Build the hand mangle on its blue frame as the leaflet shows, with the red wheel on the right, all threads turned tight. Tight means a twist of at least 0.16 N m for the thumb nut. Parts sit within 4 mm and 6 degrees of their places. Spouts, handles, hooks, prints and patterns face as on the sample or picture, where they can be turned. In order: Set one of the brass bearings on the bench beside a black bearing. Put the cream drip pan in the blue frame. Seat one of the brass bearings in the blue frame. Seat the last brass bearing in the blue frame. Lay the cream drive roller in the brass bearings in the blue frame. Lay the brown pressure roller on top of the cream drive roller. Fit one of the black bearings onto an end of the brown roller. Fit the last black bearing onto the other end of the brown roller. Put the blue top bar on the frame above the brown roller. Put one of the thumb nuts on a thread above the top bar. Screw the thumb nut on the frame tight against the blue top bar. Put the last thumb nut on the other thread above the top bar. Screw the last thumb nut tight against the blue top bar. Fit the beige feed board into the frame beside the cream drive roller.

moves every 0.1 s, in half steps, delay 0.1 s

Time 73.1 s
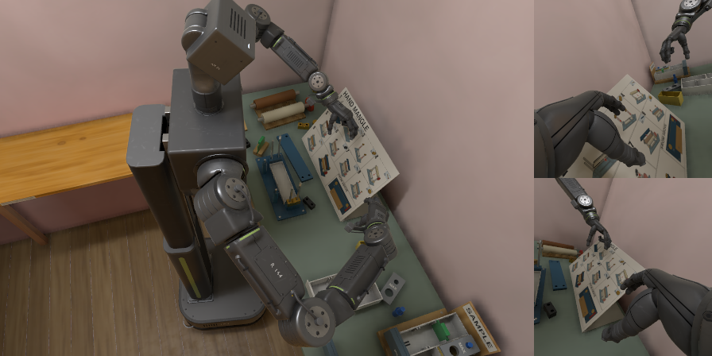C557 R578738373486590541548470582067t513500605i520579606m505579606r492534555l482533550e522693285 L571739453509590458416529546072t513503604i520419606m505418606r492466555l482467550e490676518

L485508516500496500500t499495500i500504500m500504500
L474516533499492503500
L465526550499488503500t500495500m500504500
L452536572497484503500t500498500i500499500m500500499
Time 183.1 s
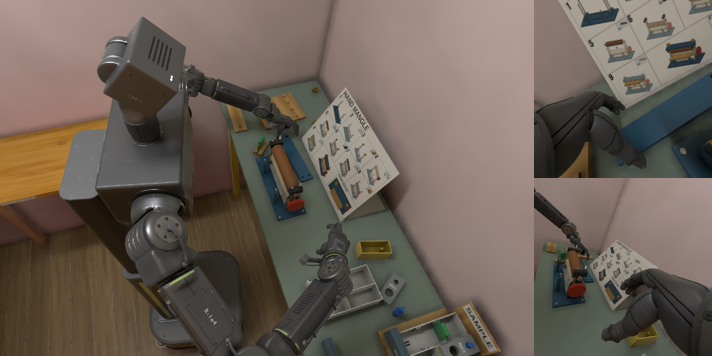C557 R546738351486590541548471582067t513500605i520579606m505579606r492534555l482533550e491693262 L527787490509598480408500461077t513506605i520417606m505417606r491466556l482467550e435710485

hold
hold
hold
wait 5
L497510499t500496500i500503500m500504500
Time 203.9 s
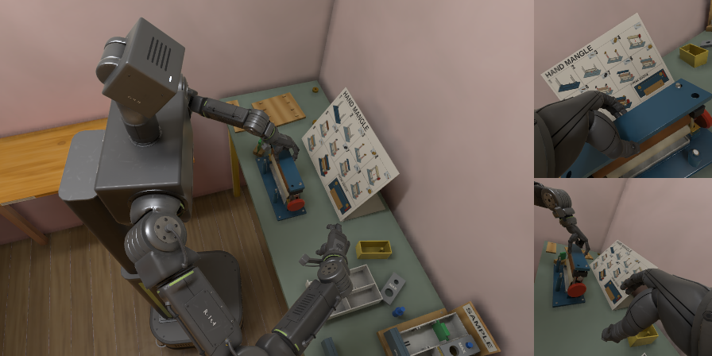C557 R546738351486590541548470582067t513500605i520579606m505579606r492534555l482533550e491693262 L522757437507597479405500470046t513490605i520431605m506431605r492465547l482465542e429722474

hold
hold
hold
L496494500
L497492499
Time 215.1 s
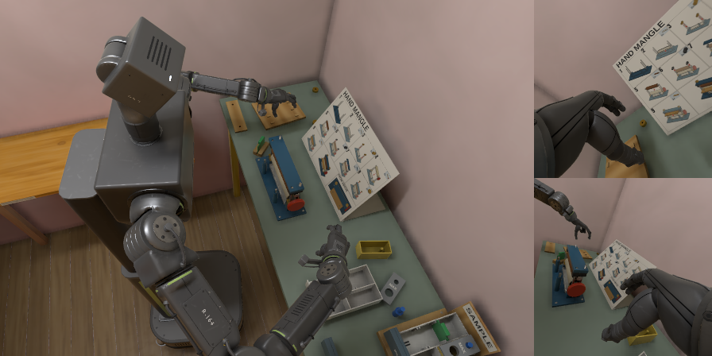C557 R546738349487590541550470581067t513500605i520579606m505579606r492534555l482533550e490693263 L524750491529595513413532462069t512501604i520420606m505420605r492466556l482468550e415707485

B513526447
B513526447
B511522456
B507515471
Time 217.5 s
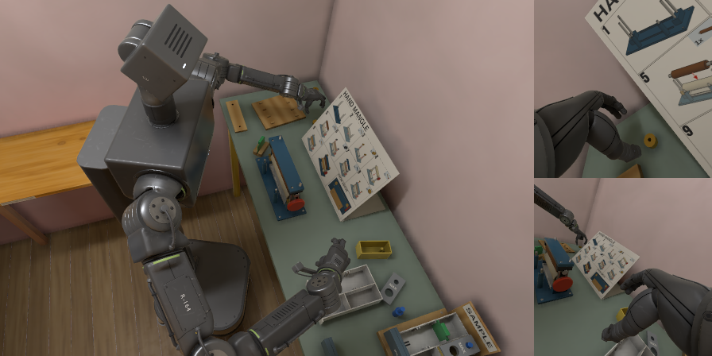C557 R547738341495590543565471570067t513500605i520579606m505579606r492534555l482533550e474693266 L558772515517598507412518457054t512494604i520427606m505428605r491466555l482468550e456708499

L524572519488490526500
L518562513493494520500
L513552506494496513500
L507538502
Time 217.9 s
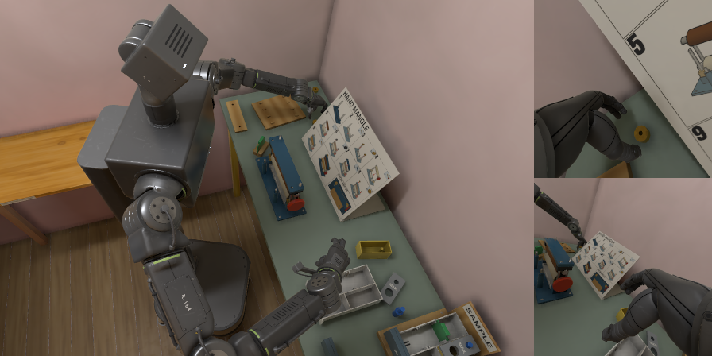C557 R547738341495590543565471570067t513500605i520579606m505579606r492534555l482533550e474693266 L561784519502600501412502452054t512494604i520427606m505427605r492466555l482468550e470710495

L502528499
hold
hold
hold
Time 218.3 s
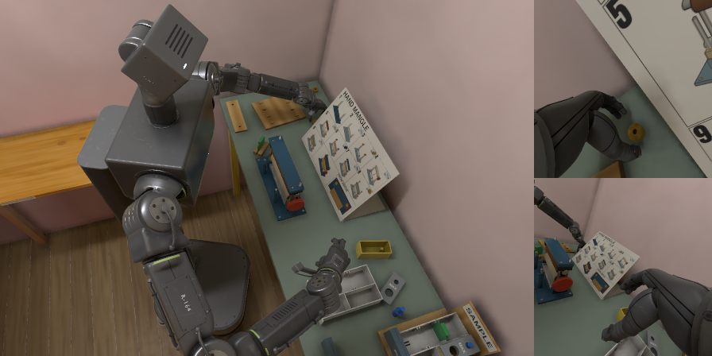C557 R547738341495590543565470570067t513500605i520579606m505579606r492534555l482533550e474693266 L562788519500600500413500451054t512494604i520427606m505427605r492466555l482468550e475712491

hold
hold
L499510498t500494500i500503500m500505500
L499524498
L499534496i500504500m500505500
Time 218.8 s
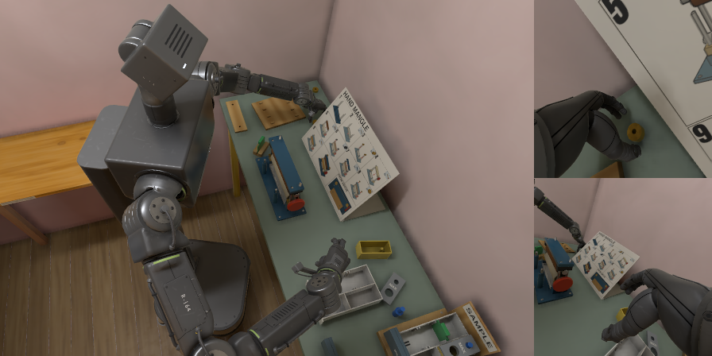C557 R547738341495590543565470570067t513500605i520579606m505579606r492534555l482533550e474693266 L562789519500600500413500451050t513492604i520429606m505430605r492466555l482468550e475713491

L499536496t500496500i500504500m500505500
L499526496t500496500i500504500m500505500
Lt500496500i500505500m500505500
Lt500496500i500505500m500505500
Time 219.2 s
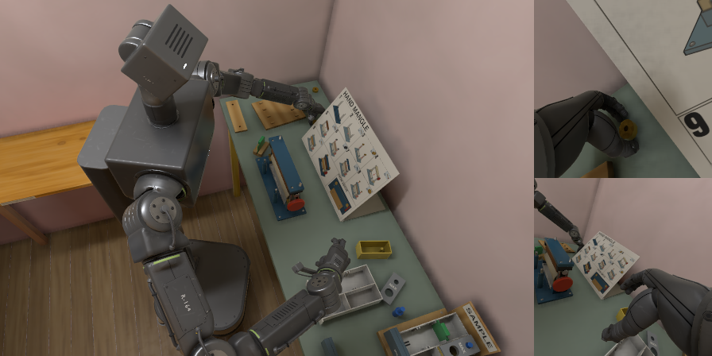C557 R547738341495590543565471570067t513500605i520579606m505579606r492534555l482533550e474693266 L562795518500600500413500451039t513486604i520433606m505436605r492466555l482468550e478715488

Lt500496500i500506500m500505500
Lt500496500i500506500m500505500
Lt500496500i500506500m500505500
Lt500496500i500506500m500505500
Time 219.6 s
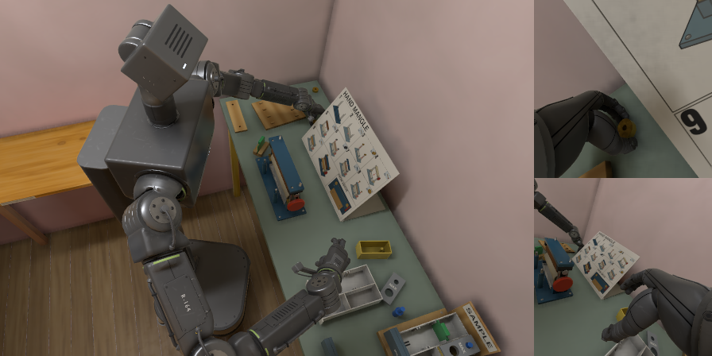C557 R547738341495590543565470570067t513500605i520579606m505579606r492534555l482533550e474693266 L562795518500600500413500451029t513482604i520440606m505442605r492466555l482468550e479715487

Lt500496500i500506500m500505500
Lt500501500i500506500m500500499
Lt500497499i500502499m500502499
Lt501491498i500504498m500504498r499500499l500499499
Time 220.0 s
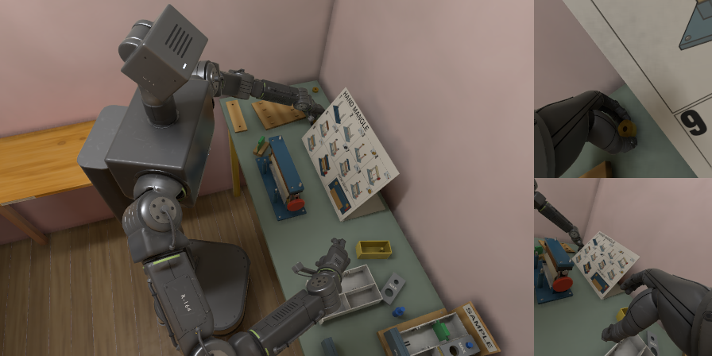C557 R547738341495590543565470570067t513500605i520579606m505579606r492534555l482533550e474693266 L562795518500600500413500451025t513482605i520446606m505444605r492466555l482468550e479715487

Lt501484496i499505498m500507498r500500497l500500498
Lt501488498i499505499m500505499
Ll501500498
Lr500500498l501500498
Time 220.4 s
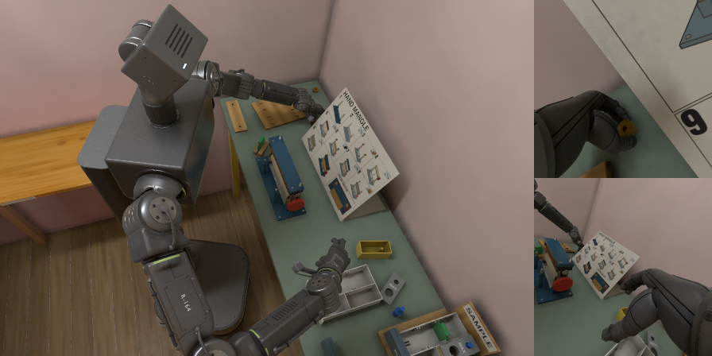C557 R547738341495590543565470570067t513500605i520579606m505579606r492534555l482533550e474693266 L562795518500600500413500451022t513480604i520445606m505445605r492466553l482467548e479715487

Lm500506498r500500498
Lr500500498l500500498
hold
Lt501488497r499500498l500500498
L497492499r499500498
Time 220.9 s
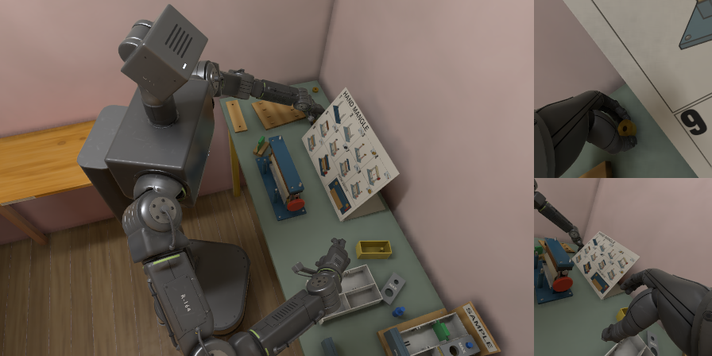C557 R547738341495590543565470570067t513500605i520579606m505579606r492534555l482533550e474693266 L562795518500600500413500451022t513480605i520446606m506445605r492466551l483467546e479715487

L497484499i499506498r500500498l500499498
L496470500r500499498
L490454497501502497500t501487497m499507497
L479434491503506492500l500499499
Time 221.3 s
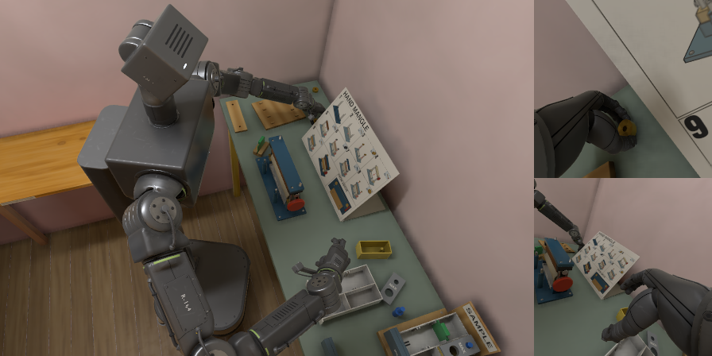C557 R547738341495590543565471570067t513500605i520579606m505579606r492534555l482533550e474693266 L562793518500600500413500451022t513480604i520446605m506445605r492466548l482466544e477715488

L471416485507510485500t501486496i499507498r500499499
L455400478509516479500t501485496m500507497
L446390471510520475500r500499499l500499500
L441388458511524468500t500485496r499499500
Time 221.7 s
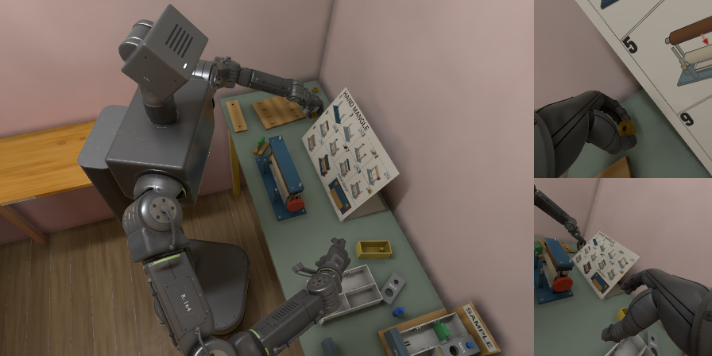C557 R547738341495590543565470570067t513500605i520579606m505579606r492534555l482533550e474693266 L558782517507600503411508455022t513480604i520446605m505445605r492465547l482465543e466710496

L440392444512528465500
L444404427512530463500
L448418415512530465500
L457438399509528469500
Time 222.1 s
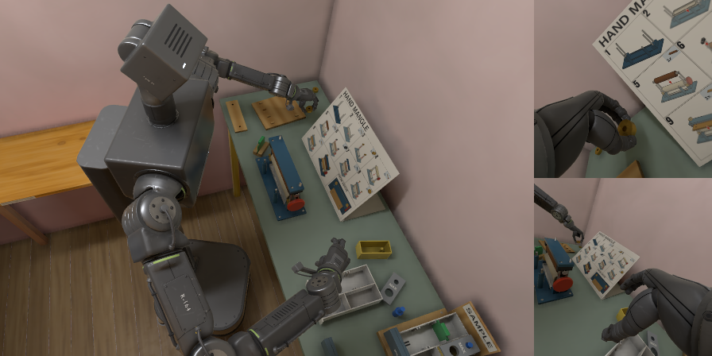C557 R547738341495590543565470570067t513500605i520579606m505579606r492534555l482533550e474693266 L549764508527596508409528471022t513480604i520446605m505445605r491464547l482465543e447703501

L465454385507528474500
L471466372506528481500
L475474362503528486500
L480478358502530493500
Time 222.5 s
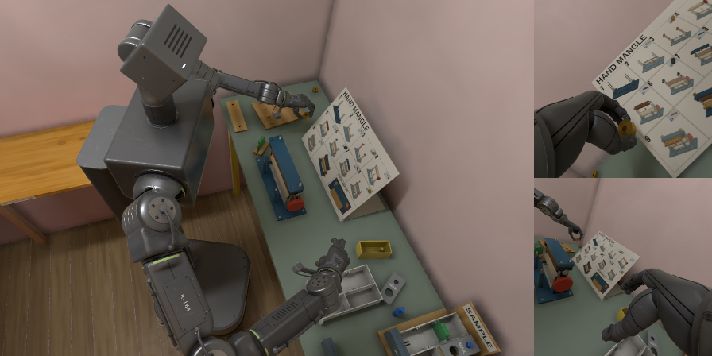C557 R547738341495590543565470570067t513500605i520579606m505579606r492534555l482533550e474693266 L544756489541591506410542487022t513480604i520446605m505445605r491464547l482465543e434708495

L481480355499530498500e498512490
L483482354500530504500e516504502
L483482354499530509500e531502509
L485480354500530517500e553502516
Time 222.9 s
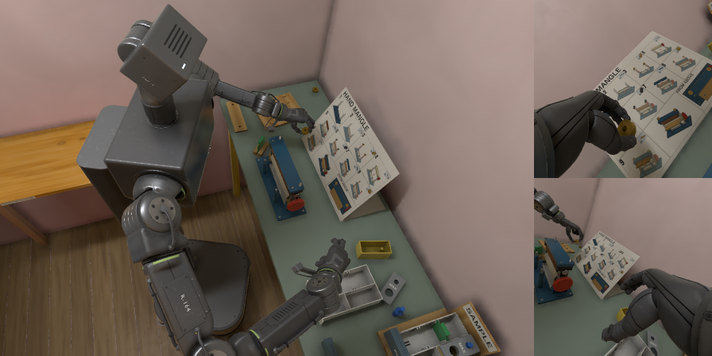C557 R547738341495590543565470570067t513500605i520579606m505579606r492534555l482533550e474693266 L542753466542591500409542501022t513480604i520446605m505445605r491464547l482465543e432711492

L485480354502530523500e575504518
L485480354505530530500e599510514
L486482356506530534500e616520501
L485482358508530538500
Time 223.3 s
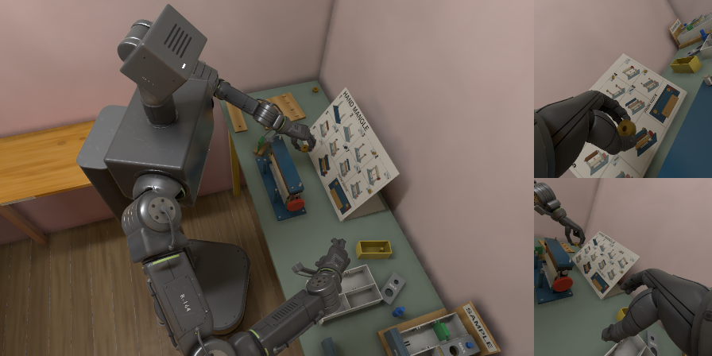C557 R547738341495590543565471570067t513500605i520579606m505579606r492534555l482533550e474693266 L539751443531595496406531516022t513480604i520446605m505445605r491464547l482465543e442712494

L484482363509530540500
L484486373507528536500
L485490388508524531500
L488496413505520524500e585530448
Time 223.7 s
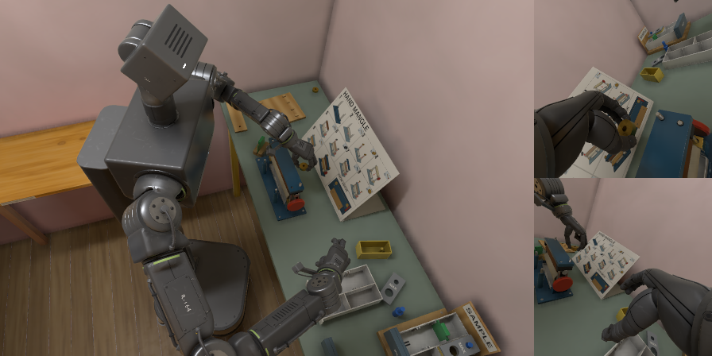C557 R547738341495590543565471570067t513500605i520579606m505579606r492534555l482533550e474692266 L537749424513599497405513529022t513480604i520446605m505445605r491464547l482465543e460719489

L490500435505516518500e571510468
L493504460502510512500e553496488
L495506481e534490500
Le519492504
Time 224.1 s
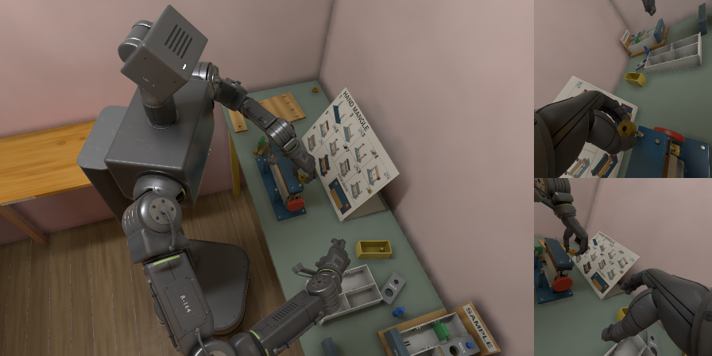C557 R547738340495590543565470570067t513500605i520579606m505579606r492534555l482533550e474692266 L535749412501600500407501538022t513480604i520446605m505445605r491464547l482465543e472723482

hold
hold
hold
hold
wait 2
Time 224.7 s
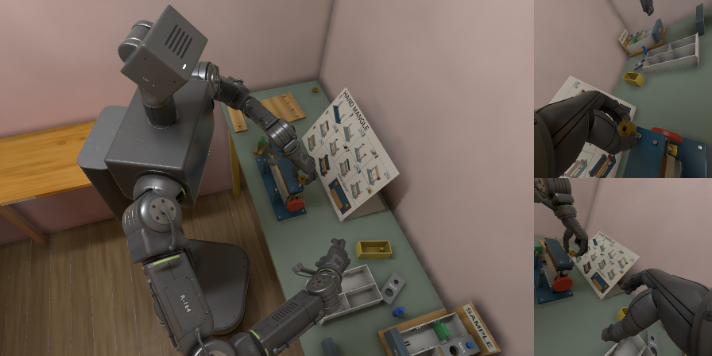C557 R547738341495590543565470570067t513500605i520579606m505579606r492534555l482533550e474693266 L535750411500600500408500539022t513480604i520446605m505445605r491464547l482465543e474722483

L498500501
L496502501
L496506500
L494510500
L494512500
L496512500
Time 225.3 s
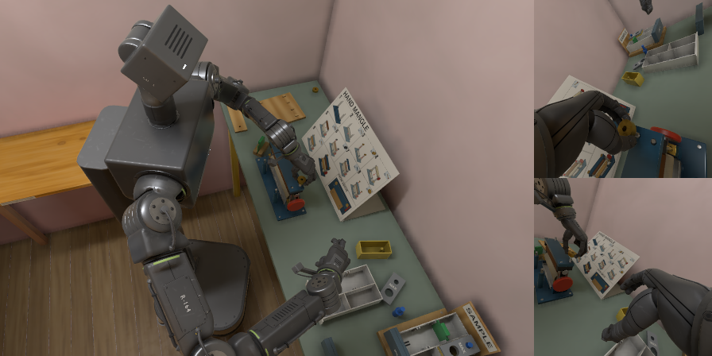C557 R547738341495590543565470570067t513500605i520579606m505579606r492534555l482533550e474693266 L534751411500600500408500539022t513480604i520446605m505445605r491464547l482465543e473722483

L496512501
L498510501
L498512501
L498512501
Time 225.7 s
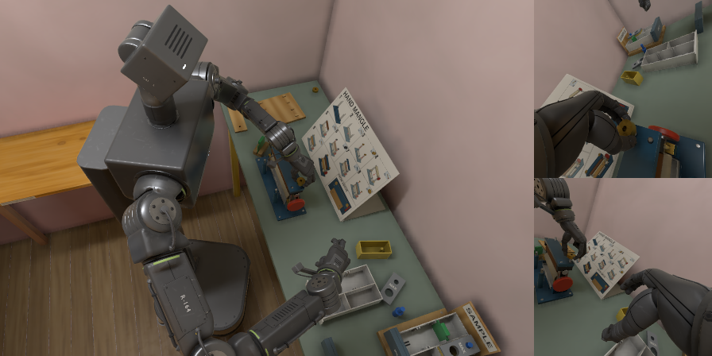C557 R547738341495590543565470570067t513500605i520579606m505579606r492534555l482533550e474693266 L534753411500600500408500539022t513480604i520446605m505445605r491464547l482465543e472722483

L498512501
L498510501
hold
L496504501
